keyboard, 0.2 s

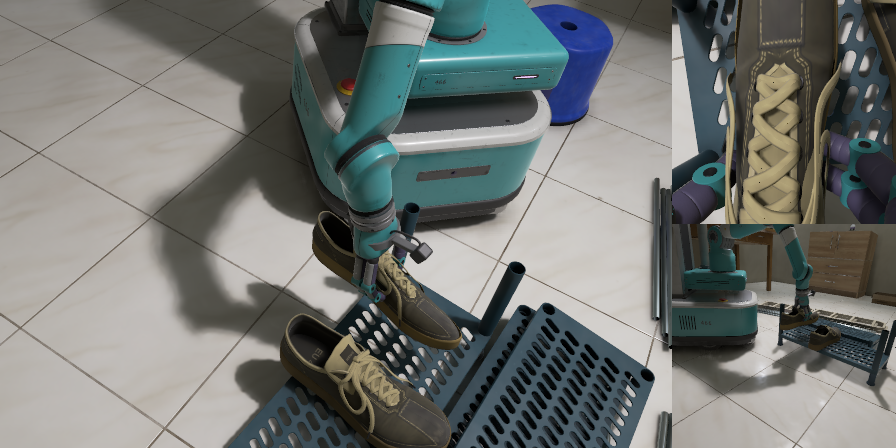R 146 698 540, 28 96 -8, -63 13 -76, 36, tips 0 -27 121, 10 25 122, -10 22 123. Camera 881, 8 73 68, 99 -10 0

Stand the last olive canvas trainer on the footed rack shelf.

> d37 f23 s15 k1 q3 x15
